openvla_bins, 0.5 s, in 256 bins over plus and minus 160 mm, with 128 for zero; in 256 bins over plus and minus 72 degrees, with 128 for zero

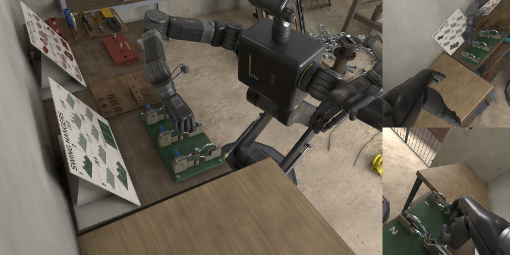R -25 7 1079, 3 75 66, 65 49 -58, 12, tips 17 28 107, 18 66 108, 6 44 74, -10 40 66, -22 39 60. L 370 -20 806, -2 71 71, 98 -14 17, 96, tips 15 12 123, 21 -106 124, 4 -106 125, -13 -107 122, -28 -104 102. Base. Camera 861, 2 -71 -71

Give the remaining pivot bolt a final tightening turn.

156 177 97 128 127 127 33 128 128 128 128 128 128 128 128 128 128 128 128 128 128 128 128 129 128 128 128 128 255 128 128 128 128 128 128 128 128 128 128 128 128 128 128 128 128 128 128
